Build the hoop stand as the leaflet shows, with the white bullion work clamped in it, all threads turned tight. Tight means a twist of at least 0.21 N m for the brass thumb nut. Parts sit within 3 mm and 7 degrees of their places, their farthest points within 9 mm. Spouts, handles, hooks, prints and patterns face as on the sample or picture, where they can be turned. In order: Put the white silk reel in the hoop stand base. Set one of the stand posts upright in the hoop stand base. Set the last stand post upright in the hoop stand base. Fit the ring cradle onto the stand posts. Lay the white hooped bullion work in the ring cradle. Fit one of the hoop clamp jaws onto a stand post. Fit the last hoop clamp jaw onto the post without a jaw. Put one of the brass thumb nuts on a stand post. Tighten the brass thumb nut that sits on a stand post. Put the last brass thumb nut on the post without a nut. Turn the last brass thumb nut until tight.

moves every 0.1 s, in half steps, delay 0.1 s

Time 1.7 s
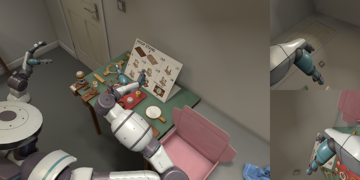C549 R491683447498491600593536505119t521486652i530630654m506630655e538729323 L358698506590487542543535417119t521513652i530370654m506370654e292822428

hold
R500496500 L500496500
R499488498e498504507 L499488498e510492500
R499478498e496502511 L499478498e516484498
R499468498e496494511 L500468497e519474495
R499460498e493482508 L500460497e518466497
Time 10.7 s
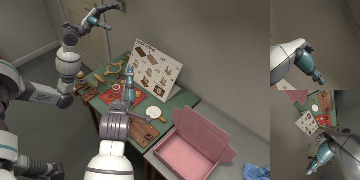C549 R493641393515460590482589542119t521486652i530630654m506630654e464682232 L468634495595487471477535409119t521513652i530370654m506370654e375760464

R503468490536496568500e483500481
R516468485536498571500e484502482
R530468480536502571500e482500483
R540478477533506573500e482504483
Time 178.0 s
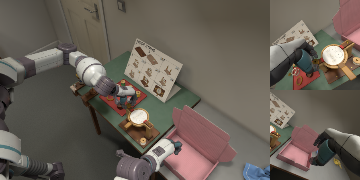C549 R531708341531594515570467564056t521520653i530596655m506596654e445676213 L486742437502600499424501435025t521466653i534421655m509420654e390704507

L500500500501542502500t501491498i499503499m500503498e468474524
L500500503501572502500t501487497i499507498m500506498
L500498503500594500500
L500500503497602500500e424456548
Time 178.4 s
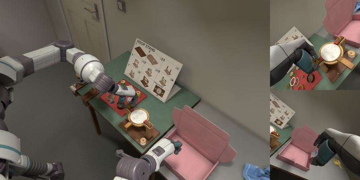C549 R531708341531594515570467564056t521520653i530596655m506596654e445676213 L486742436500600501404500473021t523463652i533422654m509421654e382698514

L500498503494598499500m500506498
L500500503494592499500t499490498
L501500502497586500500e476462518
L501500502497582500500e499438516
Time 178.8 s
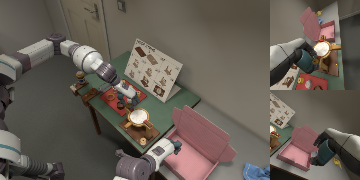C549 R531708341531594515570467564056t521520653i530596655m506596654e445676213 L486742437500600500404500529021t523463652i533422654m509422654e374692519

L501498502497578500500e516430511
L502500503496576501500
L504500502496576501500e531488491
L503500500498580501500
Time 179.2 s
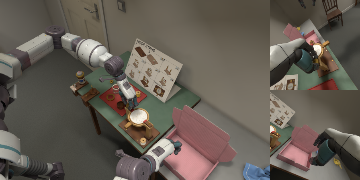C549 R531708341531594515570467564056t521520653i530596655m506596654e445676213 L486742437500600500433500574021t523463653i533422654m509422654e376682520

L503500500498584501500
L502500499498590501500
L502500499498600501500e584514459
L502500499500608503500t498489497
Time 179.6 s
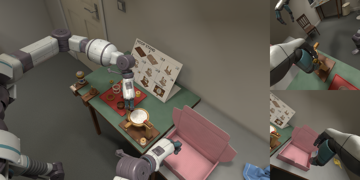C549 R531708341531594515570467564056t521520653i530596655m506596654e445676213 L486742437500600500485500599021t523463653i533422654m509422654e386684516

L502500499500612503500e605498440
L503500498500606503500
L503498498501586502500
L500500497501562502500
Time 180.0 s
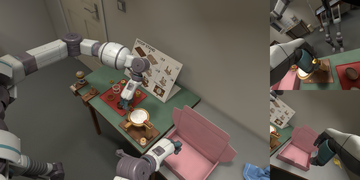C549 R531708341531594515570467564056t521520653i530596655m506596654e445676213 L486742437500600499555501584021t522463653i533422654m509422654e404685506

L499498498501534502500
hold
hold
L500500500
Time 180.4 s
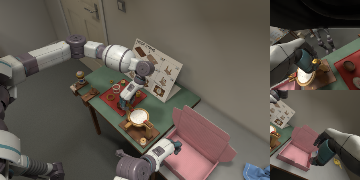C549 R531708341531594515570467564056t521520653i530596655m506596654e445676213 L486742437499600500571501570021t522463653i533422654m509421654e411685500

Lt499490497i500504499
Lt500496499i500502500m500503499e503492500
L500500500500502500500t500501500i500499500m500499500
L500500500500488500500
L500500500500466500500m500499500
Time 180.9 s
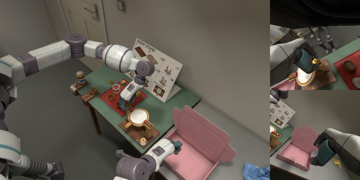C549 R531708341531594515570467564056t521520653i530596655m506596654e445676213 L486742437499600500571500570022t522464653i534422654m509421654e411684500

L498500501500434500500t500501500i500499500m500499500
L498500501500408500500t500502500i500498500m500498500e423504554
L497502502500394500500t500502500i500497500m500498500
L500500503499390498500
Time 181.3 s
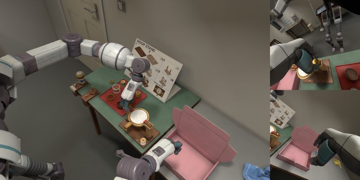C549 R531708341531594515570467564056t521520653i530596655m506596654e445676213 L486742437498600501538500592025t522465653i534420654m509419654e402685507

L498498501498394497500i500499500m500498500e402490552
L500498500499402496500e414468545
L499498498499410496500t500501500i500499500
L499498498498420497500m500499500e445470527
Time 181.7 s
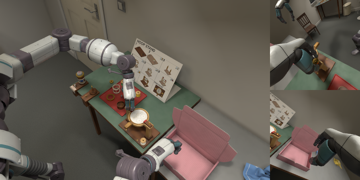C549 R531708341531594515570467564056t521520653i530596655m506596654e445676213 L486742437498600501467499594029t522467653i534418654m509417654e385682517

L497502500498426497500
L499500498500428497500t500501500e466504511
L499500498500426497500i500499501e470546500
L500500497500424497500t500501501e477580490
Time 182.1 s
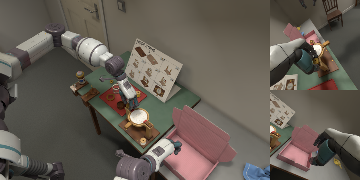C549 R531708341531594515570467564056t521520653i530596655m506596654e445676213 L486742437499600500424500565031t522467653i534417654m509416654e376678521

L500502500502422499500e489592483
L500500500502416499500
L502500499502410499500
L503498498503402498500
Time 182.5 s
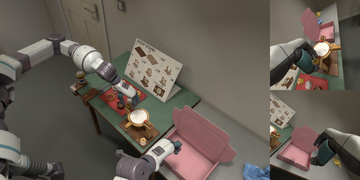C549 R531708341531594515570467564056t521520653i530596655m506596654e445676213 L486742437500600498400500508032t521469654i534416655m509416654e375695517

L502500496504396499500t500498500i500502500
L500502497504406499500t500494500i500505500m500504501e580540449
L500500497504426499500i500506500
L500500500504456502500t500495500i500505500m500505500
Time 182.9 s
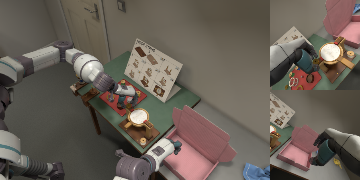C549 R531708341531594515570467564056t521520653i530596655m506596654e445676213 L486742436501600498413500451029t522467654i534418655m509416654e385702510

Lt500498499i500501499m500501499
L498500501503512500500t501494498i500502499m500502499
L500500503503538500500t501490497i499504498m500504498
L500500503500568500500t501487496i499506498m500505498e443466541
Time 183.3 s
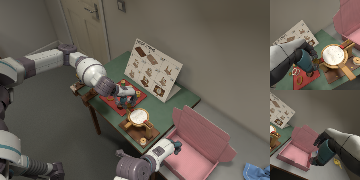C549 R531708341531594515570467564056t521520653i530596655m506596654e445676213 L486742436501600500420501440022t522463653i534421654m509420654e388703509

L498500501498592501500i499507498
L498500501497602500500t501487497
L500500503497600500500t501488497m499505498e438458537
L500500503497594500500
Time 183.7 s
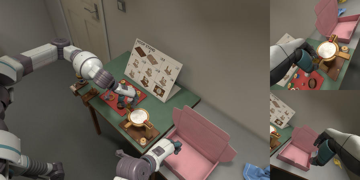C549 R531708341531594515570467564056t521520653i530596655m506596654e445676213 L486742436500600501401500488020t522462653i534421654m509421654e378697515

L501498502497588500500e476458521
L501500502496584501500e498440517
L501498502496580501500e514428512
L502498503497576500500
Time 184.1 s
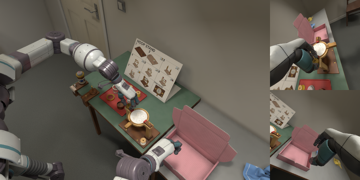C549 R531708341531594515570467564056t521520653i530596655m506596654e445676213 L486742437500600501412499548020t522462653i534421654m508421654e374688520

L501500502497576500500
L503500500497580502500e543508484
L503500500497584502500
L503500500498590501500
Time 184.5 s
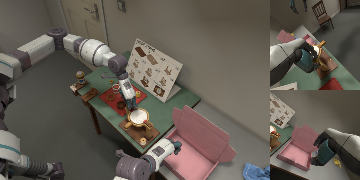C549 R531708341531594515570467564056t521520653i530596655m506596654e445676213 L486742437500600500449500586020t522462653i534421654m508421654e379683519

L502500499498600501500e586512457
L502500499500608503500
L503498498501612502500t500488497i499507498
L502500496501606502500e600494439
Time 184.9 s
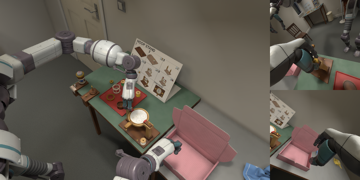C549 R531708341531594515570467564056t521520653i530596655m506596654e445676213 L486742437500600499513501599020t522462653i534421654m508421654e394686511

L500498497501588502500
L499498498502562503500
L499500498502534503500
hold
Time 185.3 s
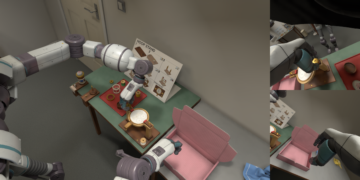C549 R531708341531594515570467564056t521520653i530596655m506596654e445676213 L486742437499600500569500572020t521462653i534421654m508421654e410685501

hold
L500498500500500500500
Lt500489497m501504499
Lt500495499i499503500m500502500
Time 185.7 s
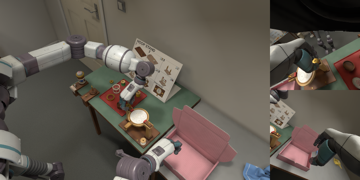C549 R531708341531594515570467564056t521520653i530596655m506596654e445676213 L486742437499600501571500571020t521462653i534421654m508421654e411685500

L500500500500502500500t500501500i500499500m499500500
L500500500500488500500m499500500
L500500500500466500500t500501500m500499500e475500519
L498500501500434500500i500499500
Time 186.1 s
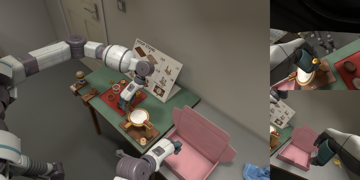C549 R531708341531594515570467564056t521520653i530596655m506596654e445676213 L486742437499600501567500574023t521464653i534420654m508420654e411685501

L497500502500408500500t500502500i500498500m500498500e422502552
L497502502499392498500t500503500i500496500m500497500
L498498501499388498500t501503500
L498500501499394498500t500503500i500498500e403492551
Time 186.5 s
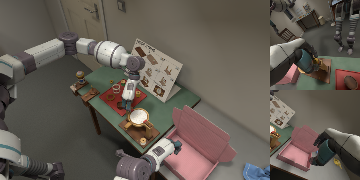C549 R531708341531594515570467564056t521520653i530596655m506596654e445676213 L486742437498600501511499599028t521466653i534417654m508417654e397685510

L497500500498404497500
L499498498499410496500m501499500
L498500497498416497500t500501500e441480528
L499500498499422498500e455492520
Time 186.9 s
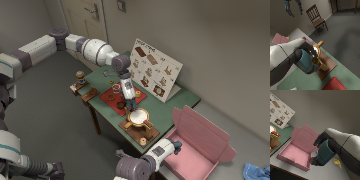C549 R531708341531594515570467564056t521520653i530596655m506596654e445676213 L486742437499600500447499585032t521468653i534416654m509416654e381683518

L499500498500424497500e460528507
L500500497500422497500e466570495
L500500497500420497500e478590484
L499502498502418499500
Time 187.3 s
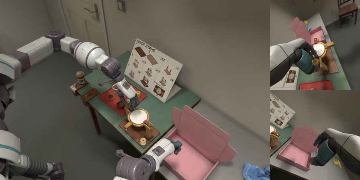C549 R531708341531594515570467564056t521520653i530596655m506596654e445676213 L486742437499600499411500546032t521469653i534416654m509415654e374687520

L500500500503412498500
L502498499503406498500
L500502497502400499500
L500500497503398500500t500498500i500501500m500502500
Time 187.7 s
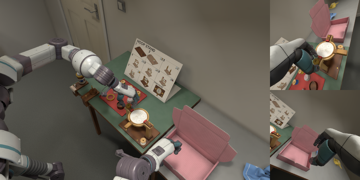C549 R531708341531594515570467564056t521520653i530596655m506596654e445676213 L486742437500600498401500486032t521469653i534416654m509415654e376699516

L502498499504412499500t500495500i500504500m500505500
L502500499504434499500
L502502499504464499500t500496500i500504500m500505500
L499500498504490502500t501502500i500504500
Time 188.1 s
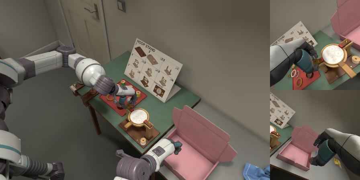C549 R531708341531594515570467564056t521520653i530596655m506596654e445676213 L486742436502600499423501436024t521465653i534420654m509420654e389709505

L498500501504520502500t501497499i499500500m500501499e490484513
L500502500501546502500t501491498i499502499m500503498
L500502503500576500500t501486497i499504499m499505498
L498502501497596500500i499505498e422454552
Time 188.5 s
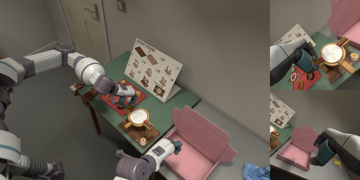C549 R531708341531594515570467564056t521520653i530596655m506596654e445676213 L486742436501600501412501452022t522464653i533420654m509421654e387707508

L498500504497602500500t500488497i499506498m500506498
L500500503497598500500i499507498m500507498
L501502502496592501500
L501500502496586501500m500506498e483454521
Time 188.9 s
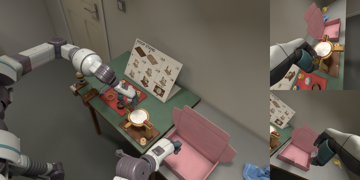C549 R531708341531594515570467564056t521520653i530596655m506596654e445676213 L486742437500600501402500518021t522463653i533421654m509422654e375698516

L501500502496584501500e503430520
L502500503497580500500e517432512
L502500503497578500500
L501500502496578501500
